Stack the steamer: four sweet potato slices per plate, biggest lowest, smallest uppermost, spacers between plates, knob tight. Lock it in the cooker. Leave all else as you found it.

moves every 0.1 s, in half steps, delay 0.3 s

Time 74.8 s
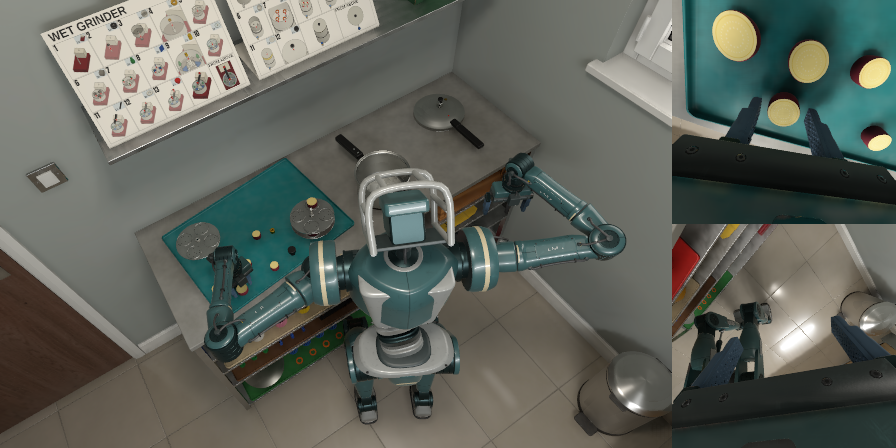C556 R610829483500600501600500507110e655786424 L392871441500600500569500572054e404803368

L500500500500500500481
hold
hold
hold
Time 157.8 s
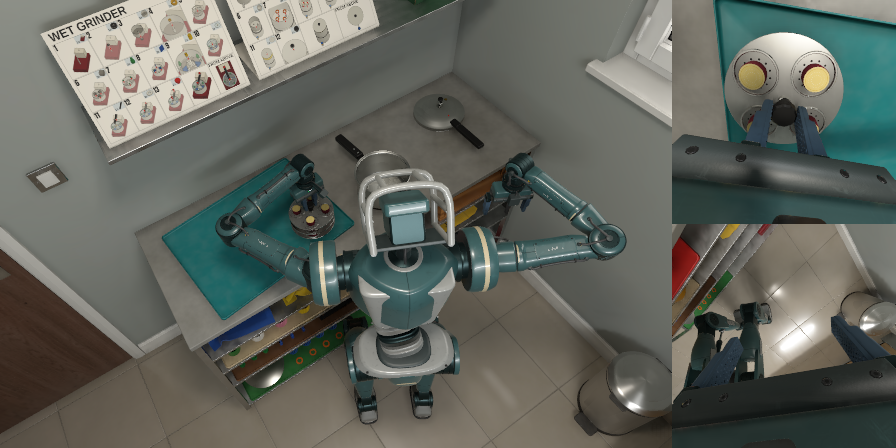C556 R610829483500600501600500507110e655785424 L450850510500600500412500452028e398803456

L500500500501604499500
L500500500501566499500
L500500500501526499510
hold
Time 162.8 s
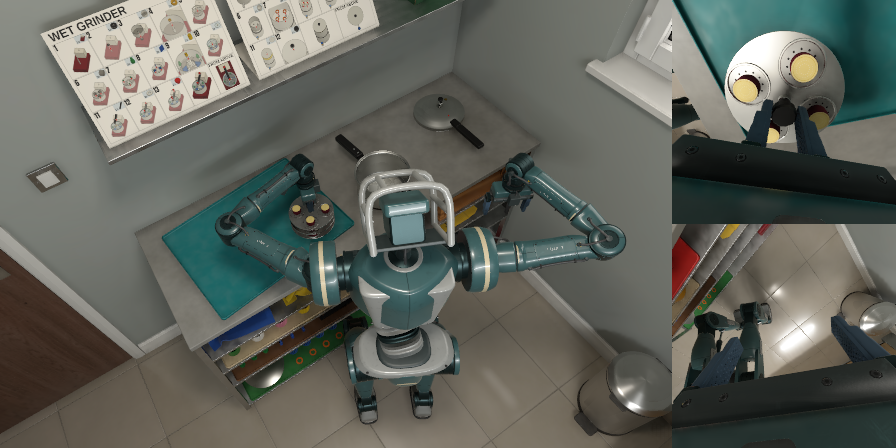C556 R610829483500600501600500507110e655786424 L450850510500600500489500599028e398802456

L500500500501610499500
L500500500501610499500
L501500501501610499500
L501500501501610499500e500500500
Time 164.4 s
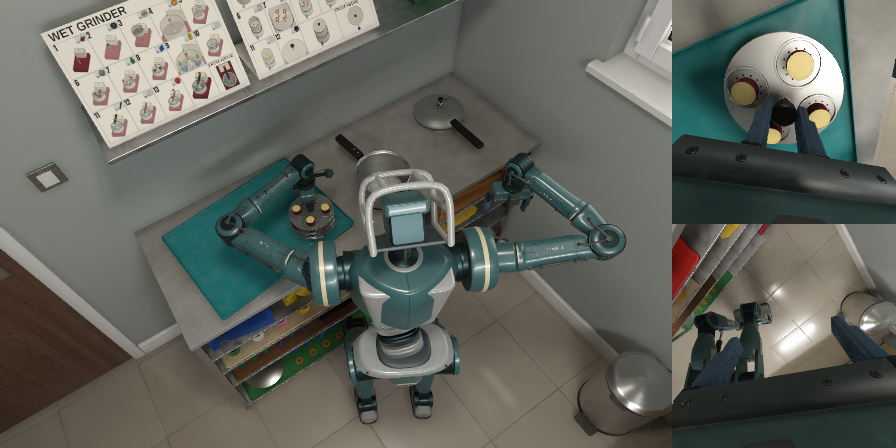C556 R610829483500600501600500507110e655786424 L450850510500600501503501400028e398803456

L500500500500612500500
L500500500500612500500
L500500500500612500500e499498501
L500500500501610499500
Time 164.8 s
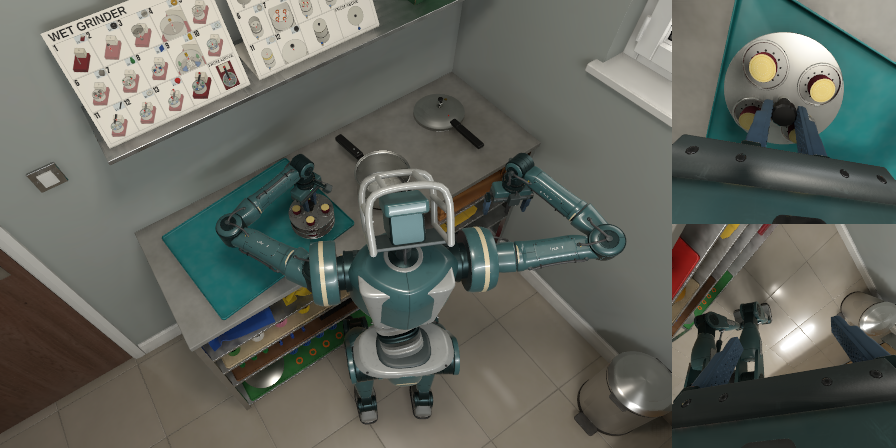C556 R610829483500600501600500507110e655786424 L450850510500600500430500428028e398803456

L500500500501610499500
L500500500501602499500
L500500500501566499500
L500500500500526500510
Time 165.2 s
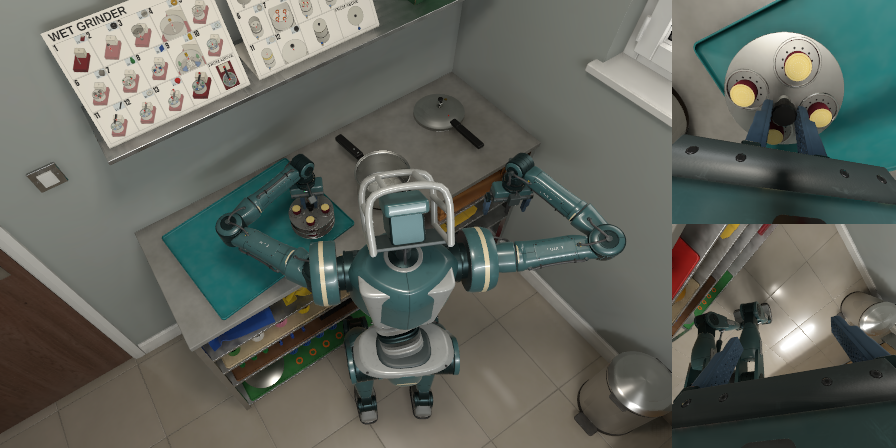C556 R610829483500600501600500507110e655786424 L450850510500600500400500501028e398803456

hold
hold
hold
hold
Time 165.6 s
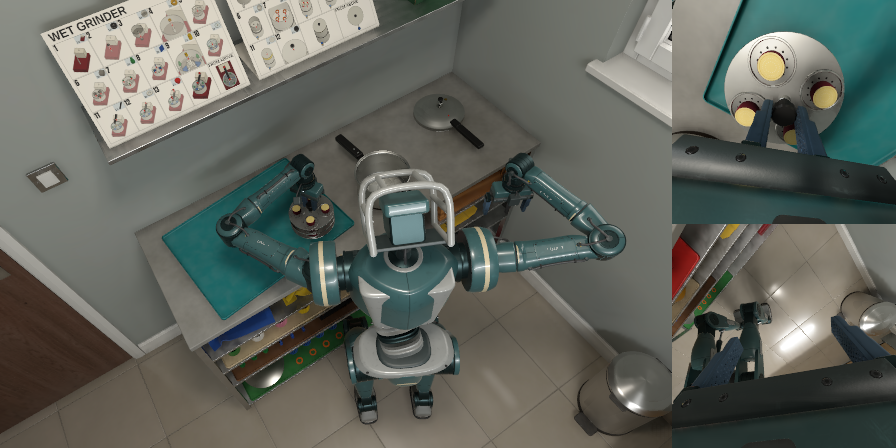C556 R610829483500600501600500507110e655786424 L450850510500600500413500549028e398804456

hold
L500500500501492499500
L500500500500454500500e497496497
L500500500500414500500
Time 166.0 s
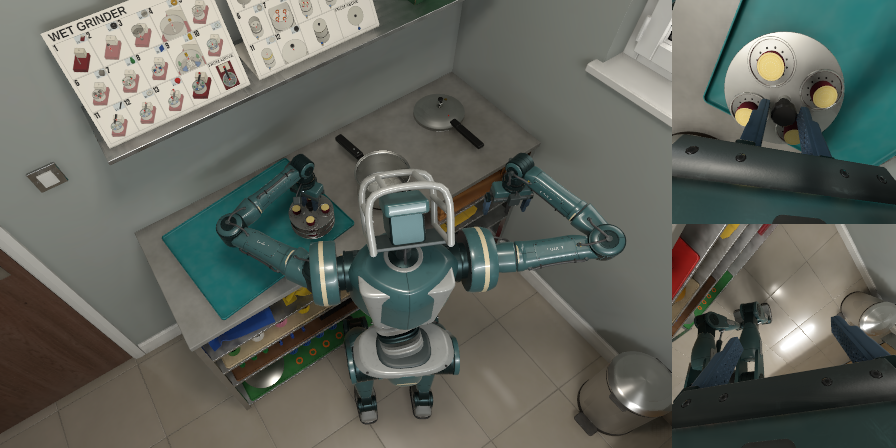C556 R610829483500600501600500507110e655786424 L450850510500600500413500549038e398804456

L501500501500394500500
L501500499499392499500e499496501
L500500500497390500500
L500500500499390501500
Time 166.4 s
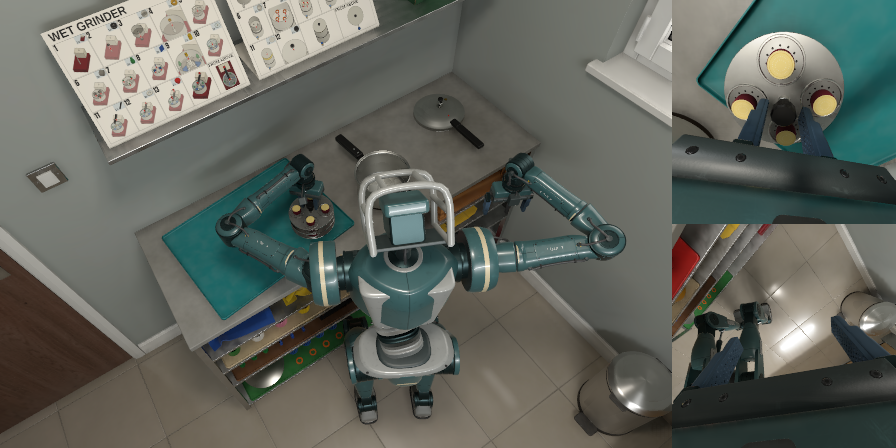C556 R610829483500600501600500507110e655786424 L450850510500600500402500519038e398803456

L500500500499388501500
L500500500500388500500e499498501
L500500500500390500500
L500500500500390500500
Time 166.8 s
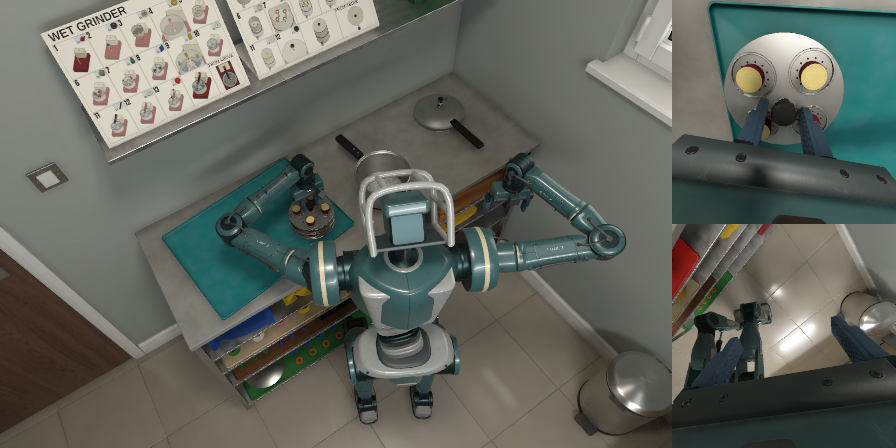C556 R610829483500600501600500507110e655786424 L450850510500600500413500451038e398803456

L501500501499390501500e500498503
L500500500499388501500
L500500500500390500500
L500500500500390500500e497498500
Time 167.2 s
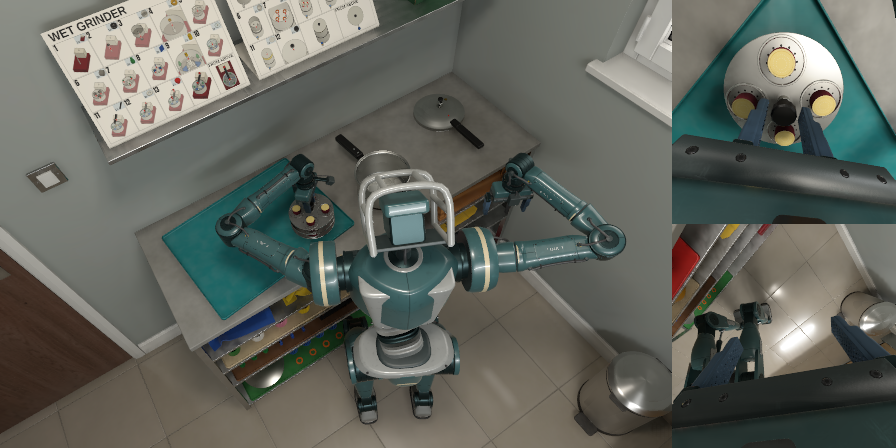C556 R610829483500600501600500507110e655786424 L450850510500600501484501401038e398803456

L500500500499390499500
L500500500499390499500
L500500500499388501500e499498501
L499500501499388501500
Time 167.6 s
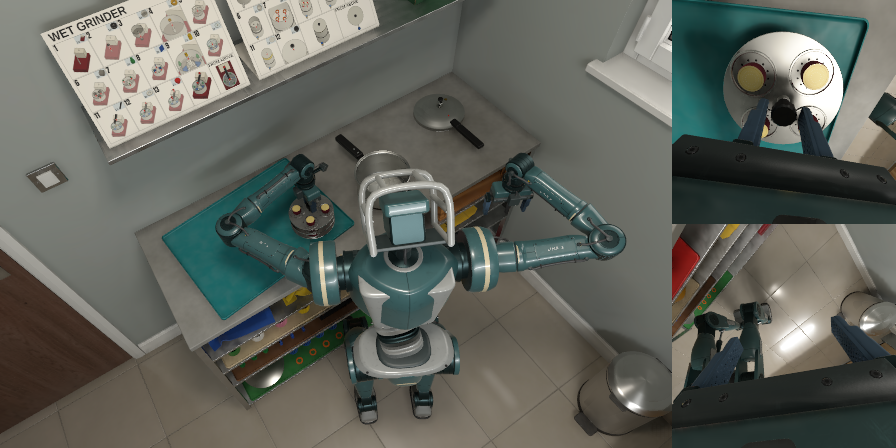C556 R610829483500600501600500507110e655785424 L450850510500600500561500420038e398803456

L499500501500390500500
L500500500500388500500e499496499
Re501504499 L500500500500388500500
L500500500500390500500
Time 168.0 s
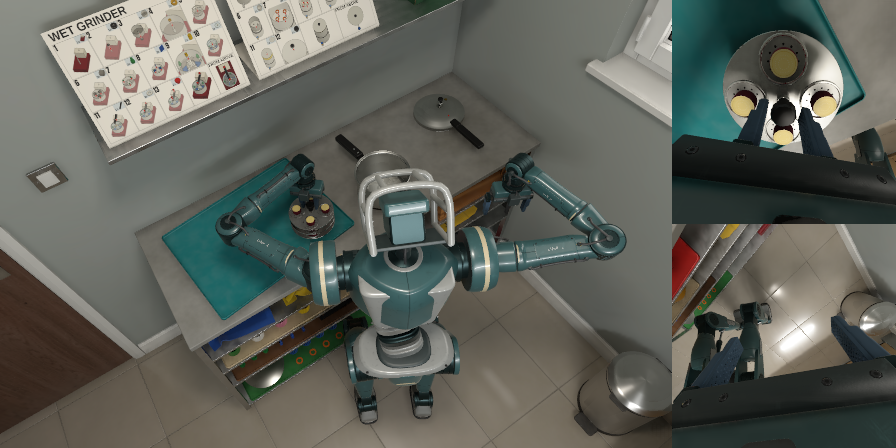C556 R610829483500600501600500507110e655785424 L450850510500600500599500488038e398802456

L499500499497390500500e501496499
L500498500499390499500
L500500500500390500500
L500502500499388501500
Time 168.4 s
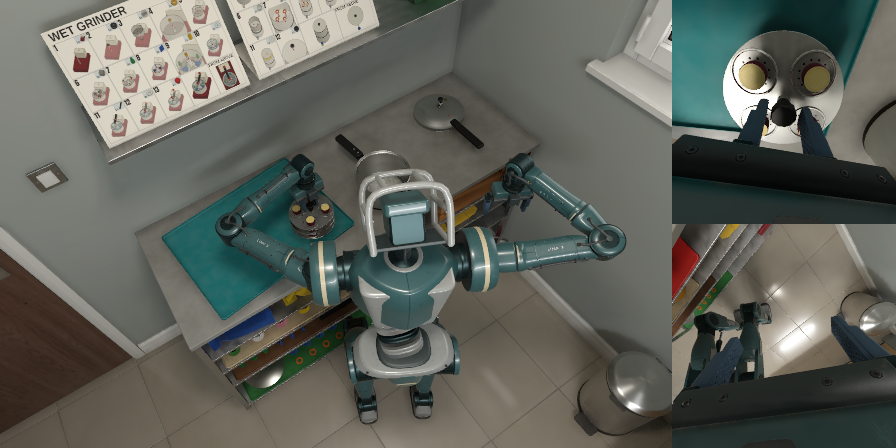C556 R610829483500600501600500507110e655786424 L450850511500600501577500564038e398803456

L500500500499390501500
L501500499500398500500e498494496
L500500497500434500500
L499500499500474500500
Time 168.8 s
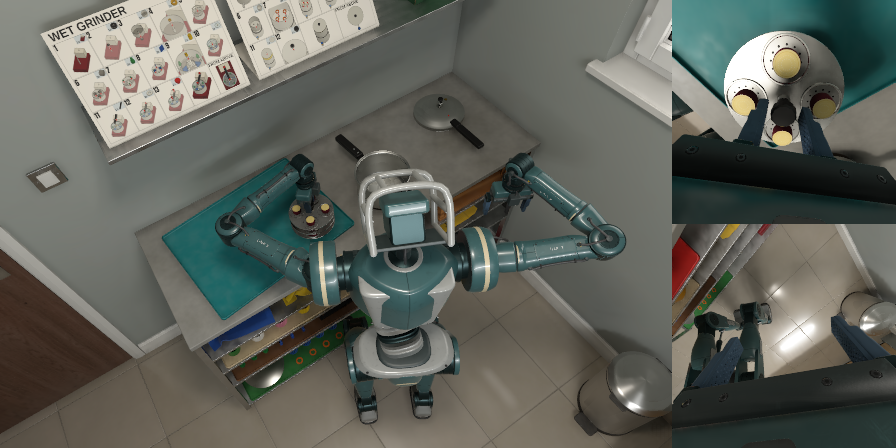C556 R610829483500600501600500507110e655786424 L450850510500600500517500599038e398802456

hold
L501500501500500500462
hold
L500500500
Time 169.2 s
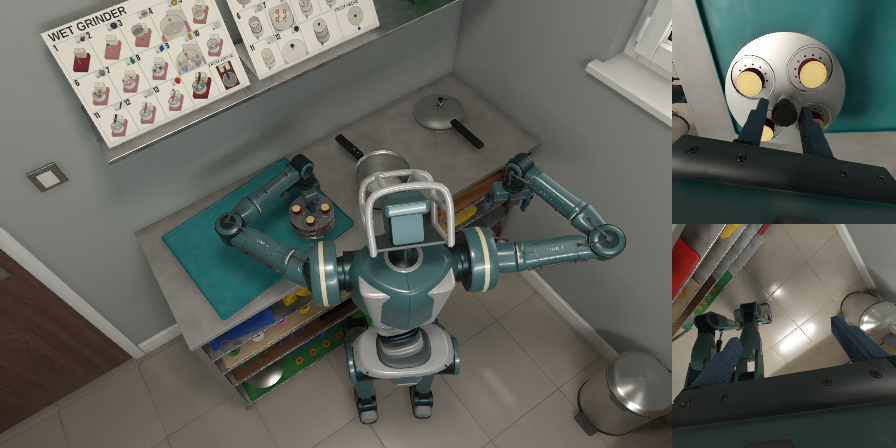C556 R610829483500600501600500507110e655786424 L450850510500600500459500591038e398801456

hold
hold
hold
L500500500500544500500
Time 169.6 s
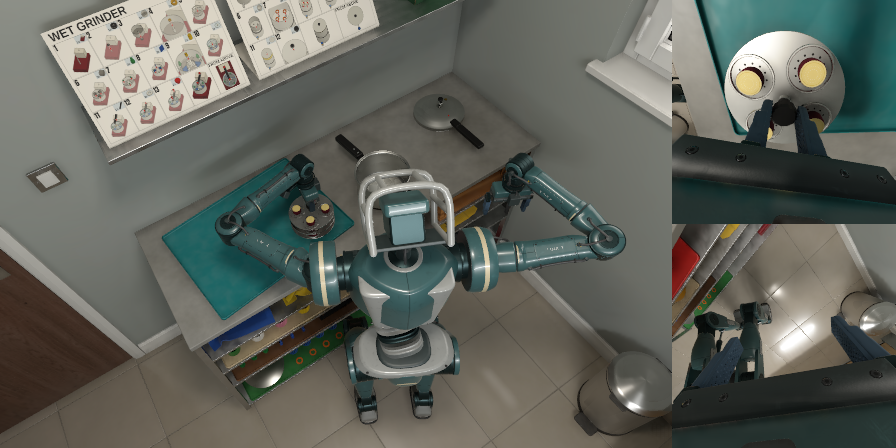C556 R610829483500600501600500507110e655786424 L450850510500600500459500591028e398801456

L500500500500590500500
L500500500501608499500
L500500500501610499500
L500500500501612499500e498496496
L500500500501612499500
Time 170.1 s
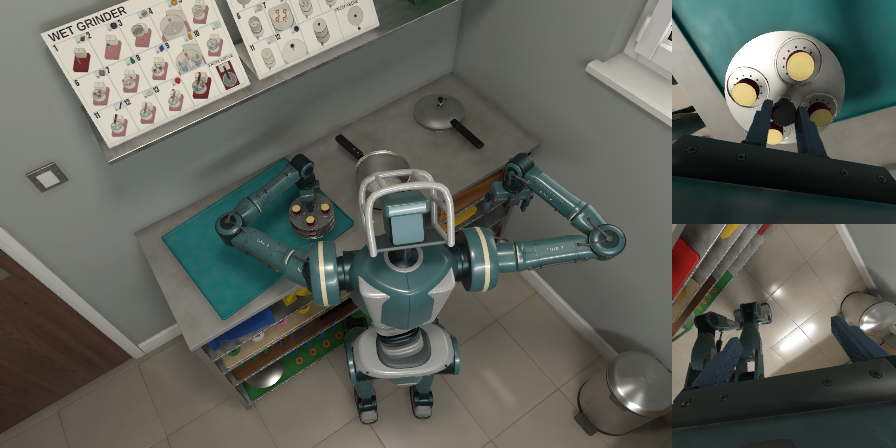C556 R610829483500600501600500507110e655786424 L450850510500600500499500600028e398802456

L500500500501610499500
L501500501501610499500
L501500501501612499500
L501500501503610497500e500498494
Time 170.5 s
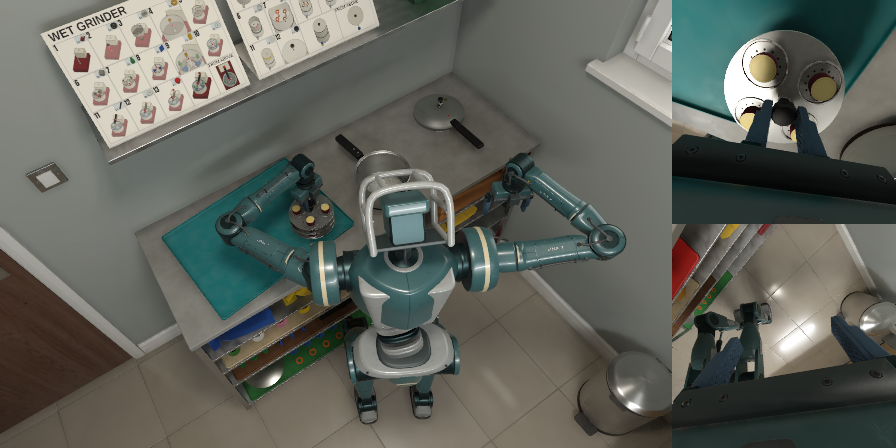C556 R610829483500600501600500507110e655786424 L450850510500600500571501570028e398802456

L501500501501610496500
L501500501500610497500
L501500501500612497500
L501500501500612497500e497500500
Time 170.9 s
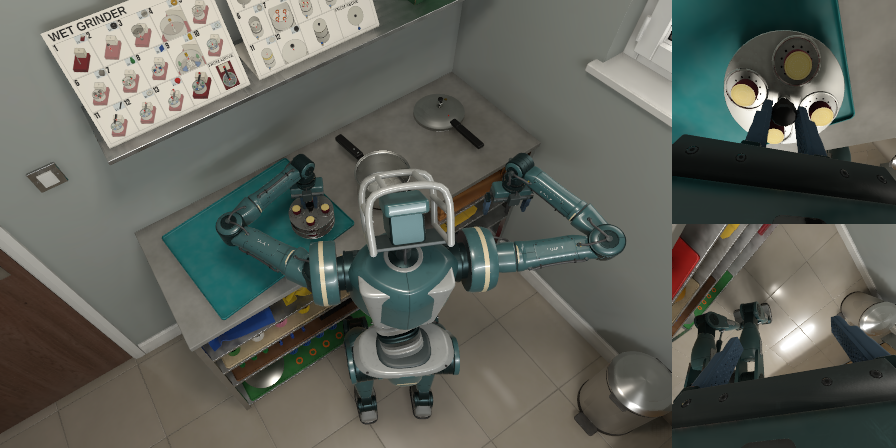C556 R610829483500600501600500507110e655786424 L450850510499600500600501498028e399802456

L501500501500610497500
L501500501500610497500
L503500500500610497500
L501500499500612497500e497498500
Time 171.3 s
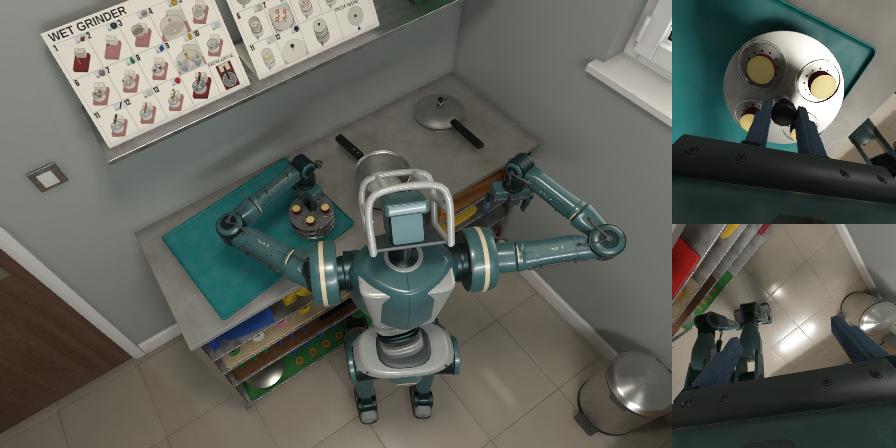C556 R610829483500600501600500507110e655786424 L450850510499600500574501433028e399803456

L501500499499612499500
L501500499499610499500
L501500499499610499500
L501500499499610499500e499498501
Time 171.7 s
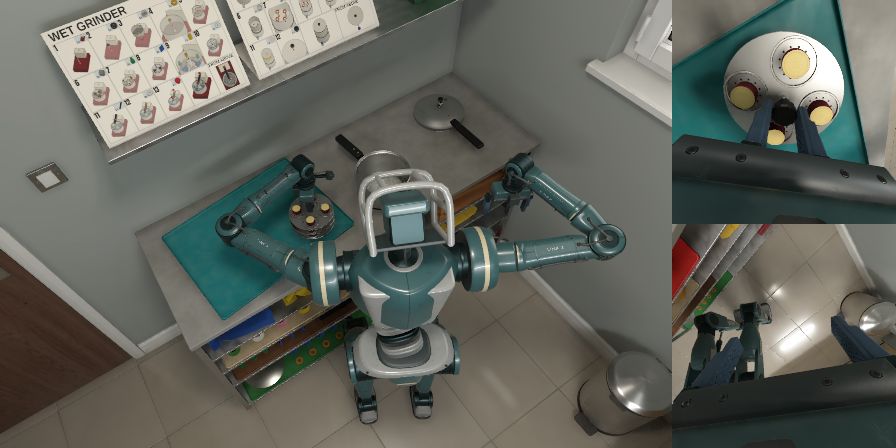C556 R610829483500600501600500507110e655786424 L450850510499600501493501400028e398803456

L501500499499610499500
L501500499499612499500
L501500499500612500500
L500500500500610500500e499498501
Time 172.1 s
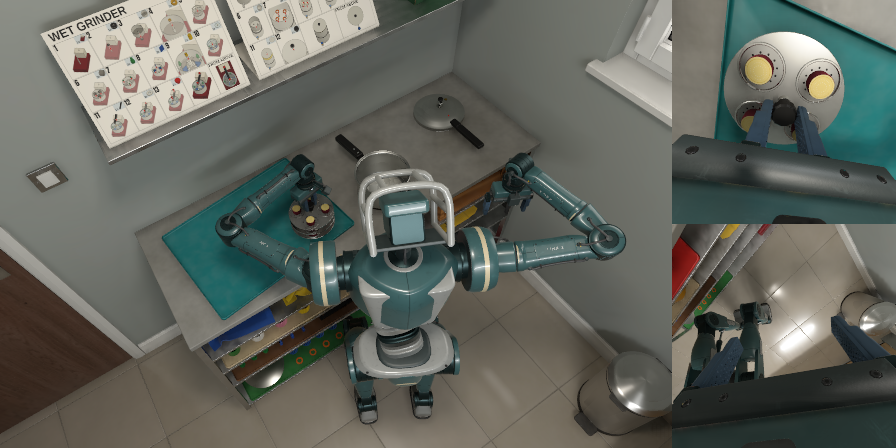C556 R610829483500600501600500507110e655786424 L450850510500600501430500428028e398803456

L500500500500610500500
L500500500500604500500
L500500500500568500500
L500500500500526500510
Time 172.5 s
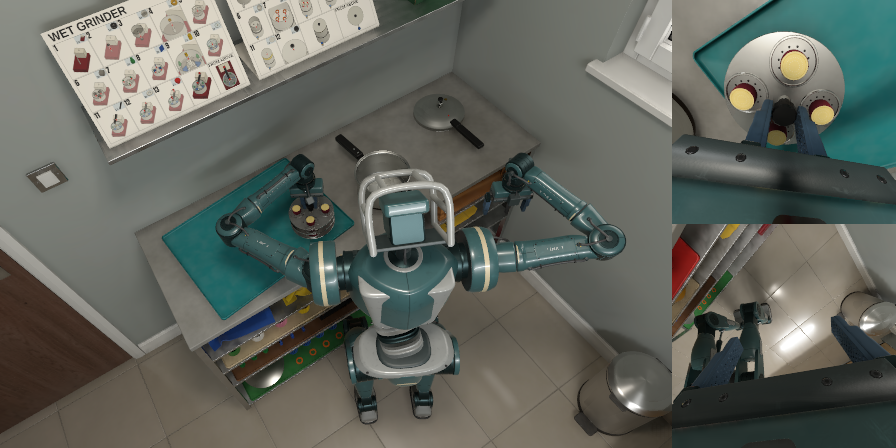C556 R610829483500600501600500507110e655786424 L450850510500600500401500510028e398803456

hold
hold
hold
L500500500500492500500
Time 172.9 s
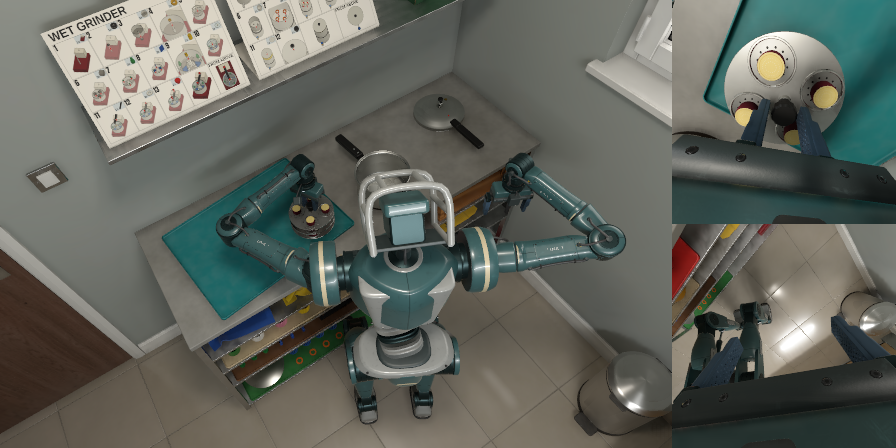C556 R610829483500600501600500507110e655786424 L450850510500600500413500549038e398804456

L500500500500456500500
L500500500500414500500e497494500
L500500500500394500500
L500498500500390500500
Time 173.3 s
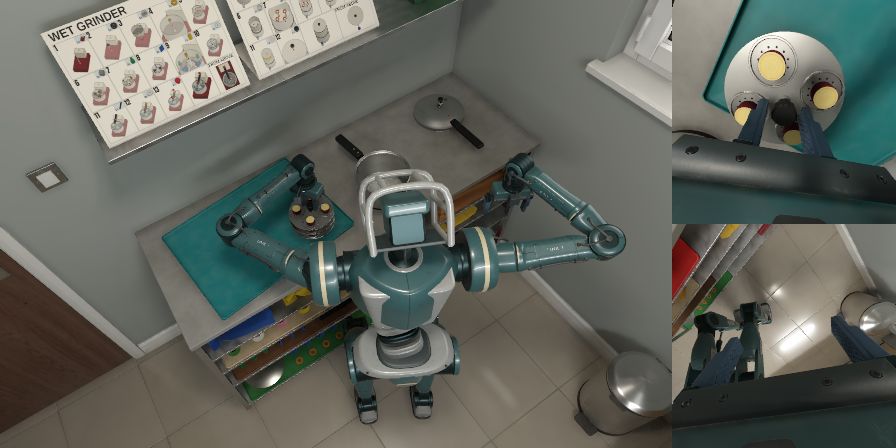C556 R610829483500600501600500507110e655786424 L450850510500600500412500547038e398804456

L501498499500388500500
L500500500500388500500
L500500500499390499500e499496501
L500500500497390500500
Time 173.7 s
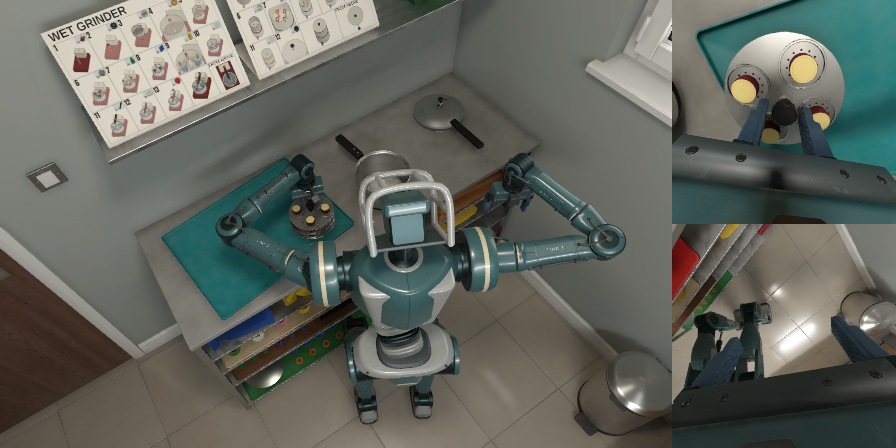C556 R610829483500600501600500507110e655786424 L450850510500600500405500470038e398803456

L500498500499390501500
L500500500499388501500
L500500500500388500500e499496501
L500500500500390500500
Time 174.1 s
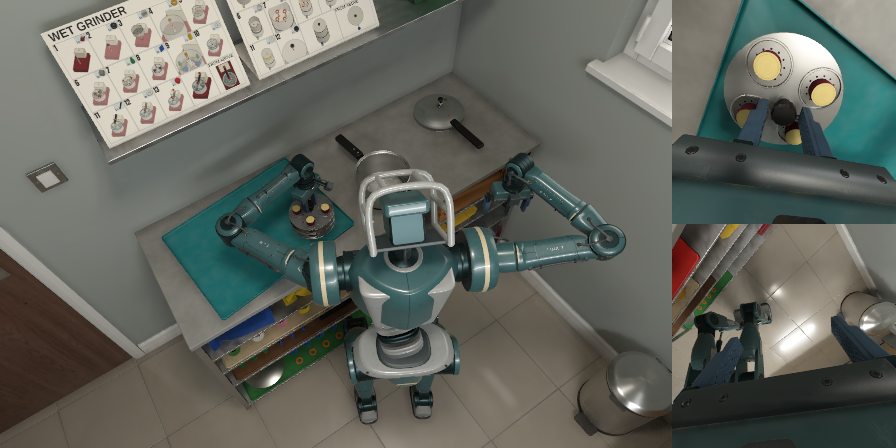C556 R610829483500600501600500507110e655786424 L450850510500600500455500410038e398803456

L500498500500390500500
L500498500500390500500
L500500500499388501500e500496503
L500500500497390500500
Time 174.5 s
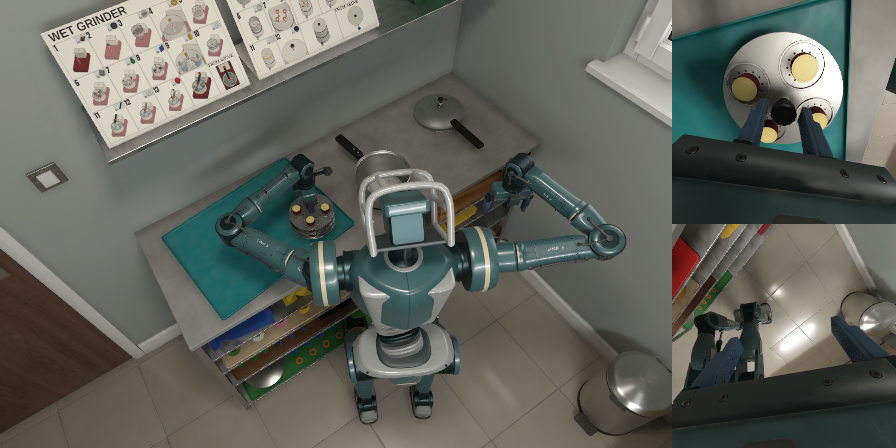C556 R610829483500600501600500507110e655786424 L450850510500600500525500403038e398803456

L500500503500390500500
Re499500499 L499500501500390500500e499496499
L500498500500388500500
L500498500500388500500
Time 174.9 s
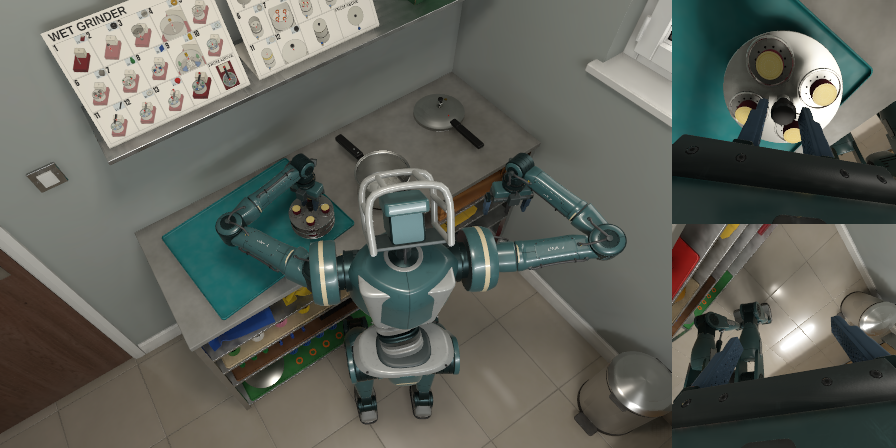C556 R610829483500600501600500507110e655785424 L450850510500600500587500451038e398802456

L500498500500390500500
L499500499499390499500
L499500499499390499500e498494496
L500500500499390501500
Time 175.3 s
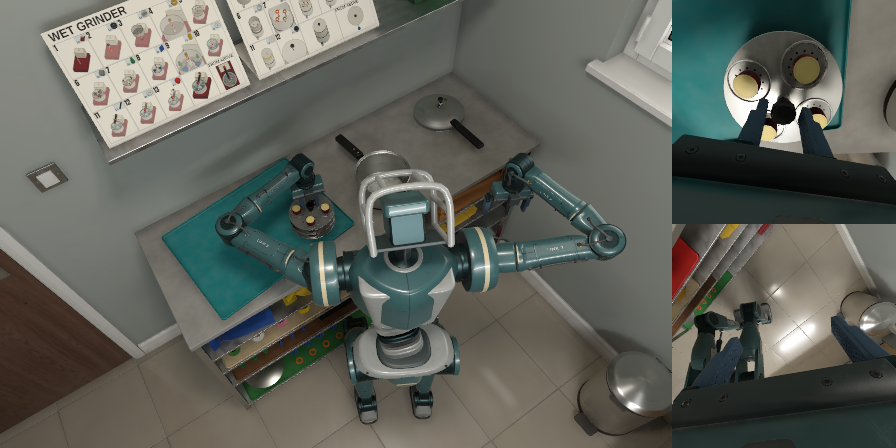C556 R610829483500600501600500507110e655785423 L450849511500600501592500538038e398802456

L500498500499390501500
L500500500500388500500
L500500500500388500500
L500500500500398500500e501496501
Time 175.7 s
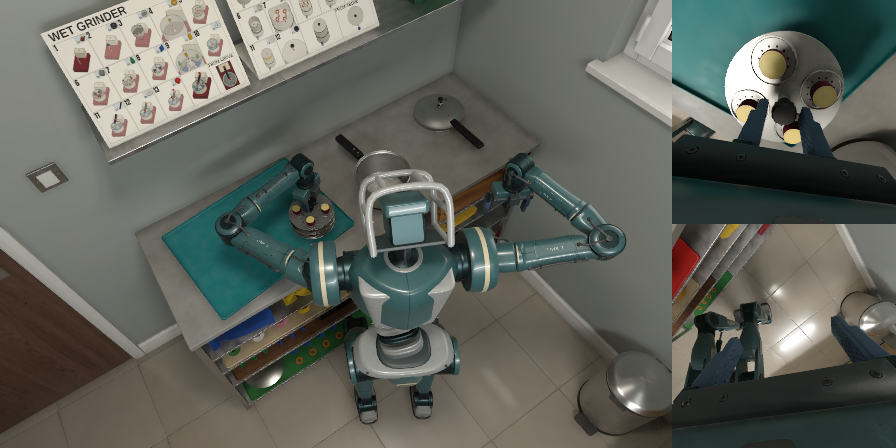C556 R610829483500600501600500507110e655785423 L450849510500600500537500593038e398802456

Re501504501 L500500500500434500500
hold
hold
L500498500500500500462
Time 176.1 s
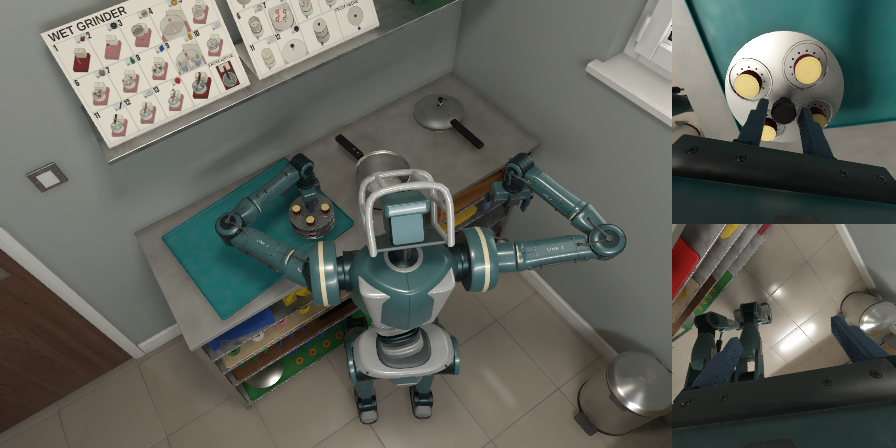C556 R610829483500600501600500507110e655785423 L450849510500600500469500595038e398802456

hold
hold
hold
hold
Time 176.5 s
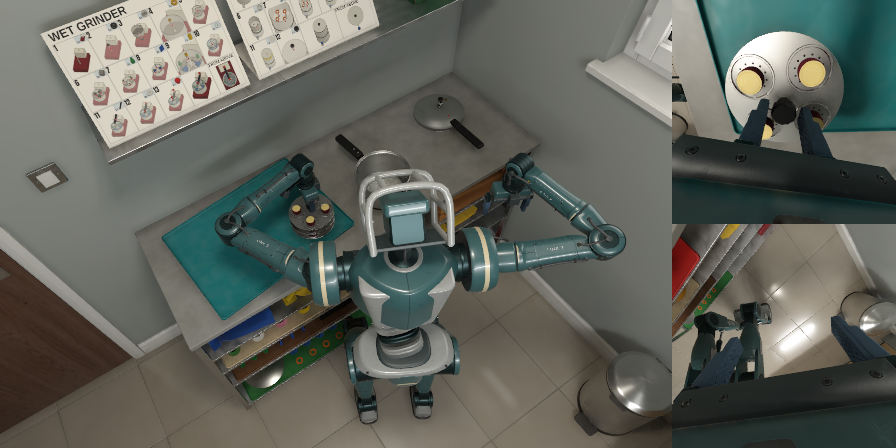C556 R610829483500600501600500507110e655786424 L450849510500600501458500591037e398802456

hold
L500500500500546500500
L500502500500592500500
L500502500500610500500e501498501
L500504500500612500500
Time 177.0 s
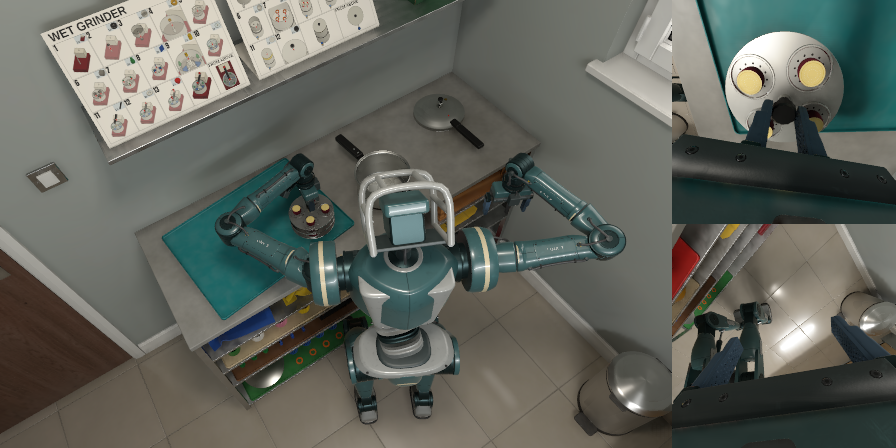C556 R610829483500600501600500507110e655786424 L450849510500600500461500592028e398802456

L500504500500614500500
L500506500501612499500
L500506500501612499500e501500499
L500506500501612499500
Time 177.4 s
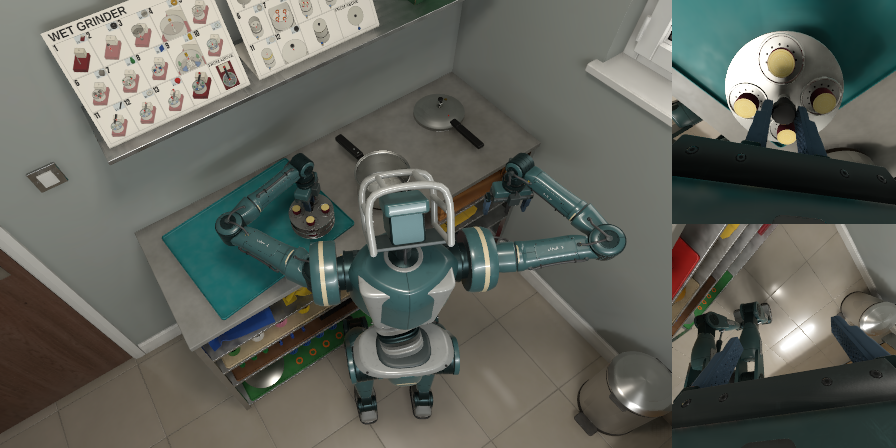C556 R610829483500600501600500507110e655785424 L450849510500600500529500596028e398802456

L500508500501612499500
L500508500501614499500
L500510500501612499500e497502500
L500510500500612497500e497502500
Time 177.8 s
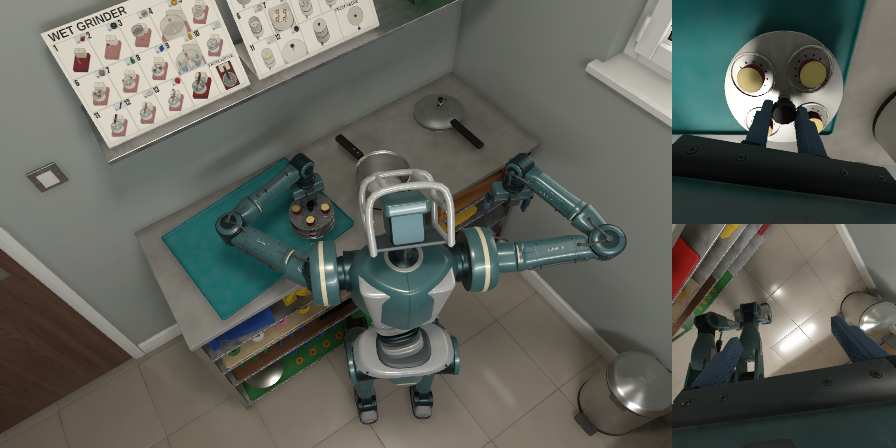C556 R610829483500600501600500507110e655785424 L450849510500600500594500535028e398802456

L500510500500612497500e499504499
L500512500500612497500e499504499
L500512500500612497500e499502499
L500514500499612499500e499504499
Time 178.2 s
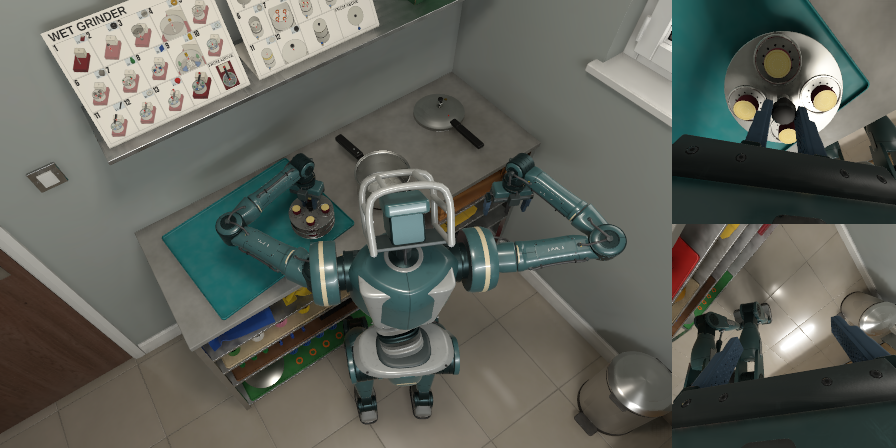C556 R610829483500600501600500507110e655785424 L450849510500600500590501456028e398802456

L500514500500612500500e499506499
L500514500500610500500e499506499
L500514500500592500500e499504499
L500514500500572500500
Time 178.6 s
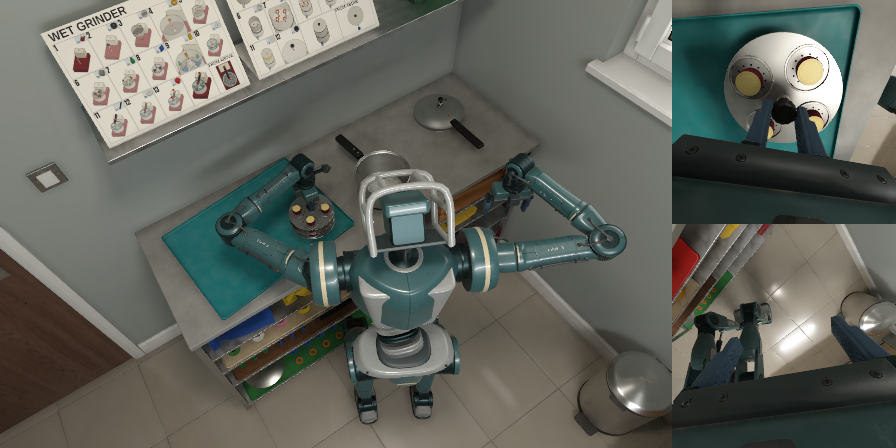C556 R610829483500600501600500507110e655785424 L450849510500600500530500405028e398802456

L500514500500562500500
L500514500500560500500
L500514500499560499500
L500514500499562499500
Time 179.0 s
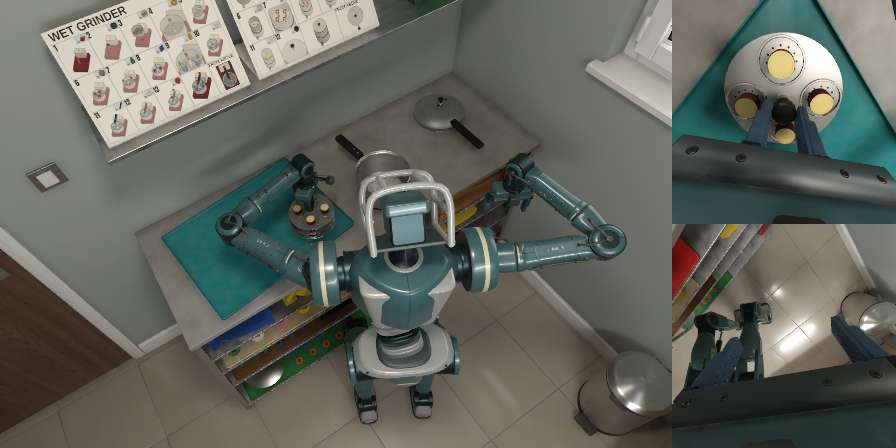C556 R610829483500600501600500507110e655786424 L450849510500600500468500405028e398802456

L500514500500564500500
L500514500501562499500
L500514500500554497500
L500514500499544499500e497500497
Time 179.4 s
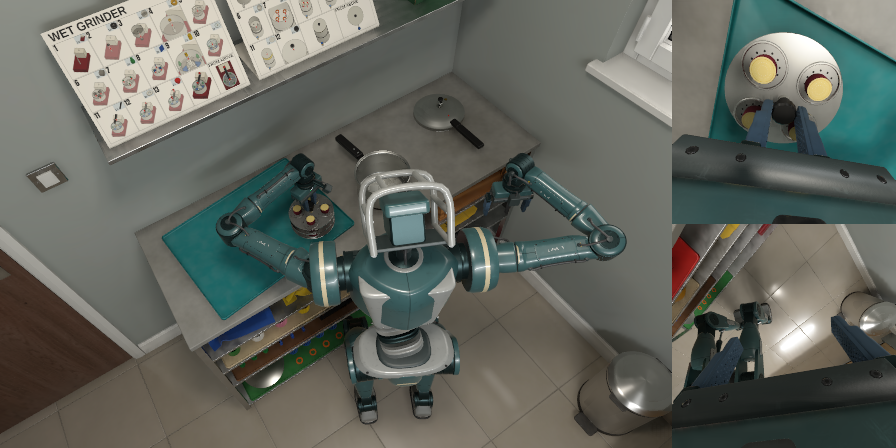C556 R610829483500600501600500507110e655786424 L450849510500600500432500427028e398803456

L501514499500538500500e500496500
L501512499500536500500
L500512500500538500500
L500512500499536499500
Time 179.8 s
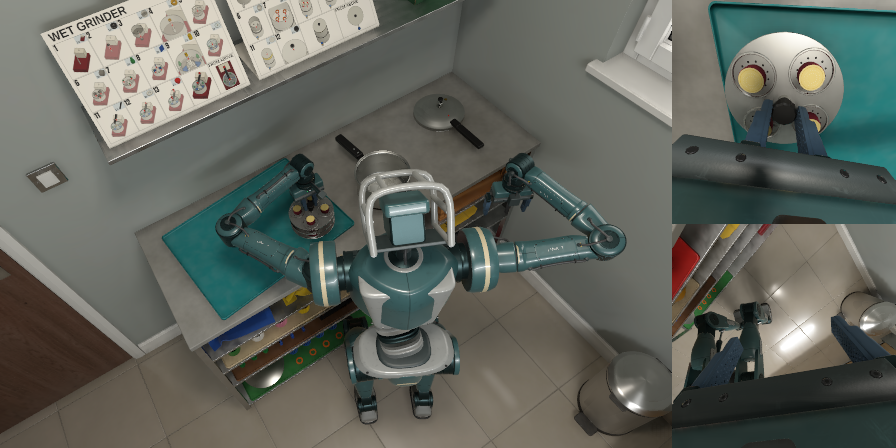C556 R610829483500600501600500507110e655786424 L450850510500600500412501452029e398803456

L500512500500524500500
L501512499500512500500
hold
hold
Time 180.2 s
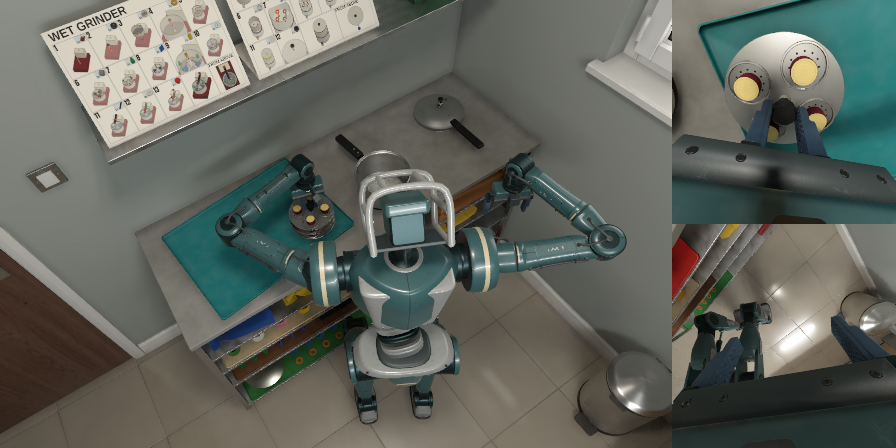C556 R610829483500600501600500507110e655785424 L450850510500600501404500474029e398803456

L501492499
L503472500497500500500
L519438506500492500500
L536408514503482500500
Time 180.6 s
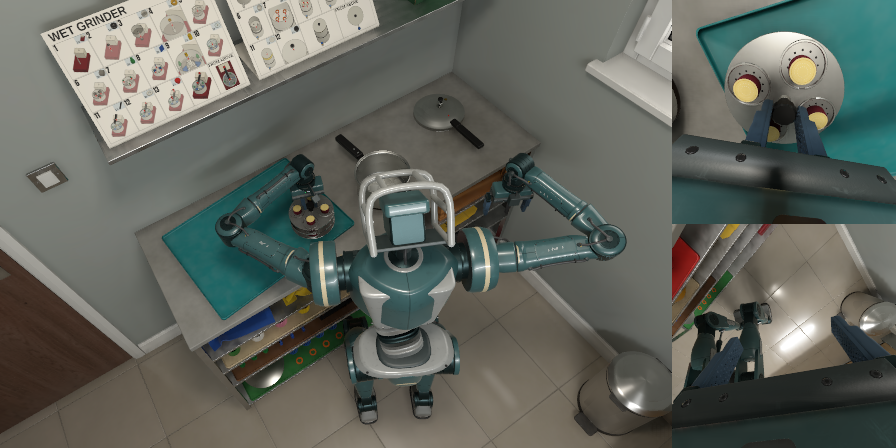C556 R610829483500600501600500507110e655785424 L450850510500600501403500478028e398803456

L553398518503474500500
L563406522500468500500e544458553
L568420523500466500500e549450550
L569430522500466500500e549444541
